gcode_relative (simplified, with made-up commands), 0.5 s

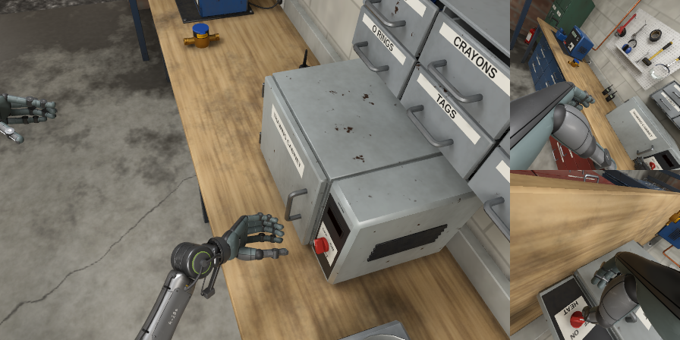R 774 -523 990, 48 -87 -12, 72 47 -52, 49, tips 18 22 148, 25 89 149, 5 89 149, -15 89 145, -33 92 130. L 681 119 1203, 26 -93 -24, -94 -30 13, 114, tips 18 13 147, 25 -124 148, 5 -124 149, -15 -125 145, -33 -123 122. Camera 327 -653 1867, 57 27 -78, 46 -89 3

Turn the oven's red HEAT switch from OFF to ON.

T1 G91 G1 X1.8 Y-43.8 Z10.4 A-6.2 B6.9 C8.0 S48.8
T2 G91 G1 X0.1 Y-0.5 Z0.0
